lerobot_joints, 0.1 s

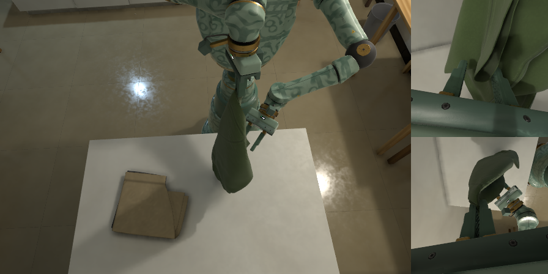R joints 132 6 -112 53 160 -113 155, 543 -74 664, 21 0 -98, -95 -25 -20, 3. L joints 79 25 -108 100 161 45 -96, 546 -27 341, 73 -57 -37, -62 -79 0, 39. Torso joints 479. Base. Camera 965 -146 1246, -45 -3 -89, 2 100 -4
{"right_j1.pos": 131.9, "right_j2.pos": 6.4, "right_j3.pos": -112.2, "right_j4.pos": 53.4, "right_j5.pos": 160.0, "right_j6.pos": -112.9, "right_j7.pos": 154.9, "right_grip.pos": 3, "left_j1.pos": 79.4, "left_j2.pos": 25.3, "left_j3.pos": -107.8, "left_j4.pos": 100.4, "left_j5.pos": 161.5, "left_j6.pos": 45.4, "left_j7.pos": -96.2, "left_grip.pos": 36, "t1.pos": 478.9, "forward.pos": 0.0, "left.pos": 0.0, "turn_left.pos": 0.0}

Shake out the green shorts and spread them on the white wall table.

{"right_j1.pos": 132.0, "right_j2.pos": 6.4, "right_j3.pos": -112.2, "right_j4.pos": 53.4, "right_j5.pos": 160.0, "right_j6.pos": -113.0, "right_j7.pos": 155.0, "right_grip.pos": 0, "left_j1.pos": 79.6, "left_j2.pos": 25.0, "left_j3.pos": -107.9, "left_j4.pos": 100.1, "left_j5.pos": 161.9, "left_j6.pos": 45.4, "left_j7.pos": -96.3, "left_grip.pos": 20, "t1.pos": 478.9, "forward.pos": 0.0, "left.pos": 0.2, "turn_left.pos": 0.0}
